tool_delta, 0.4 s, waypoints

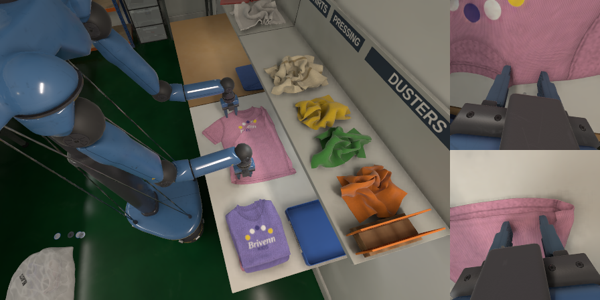R 65 983 443, 7 100 2, -98 7 -19, 47. L 6 983 836, 8 100 2, -97 9 -23, 47. Base. Camera 1002, -3 86 51, 100 3 0

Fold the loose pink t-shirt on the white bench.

R500500500 L500500503 B500500500
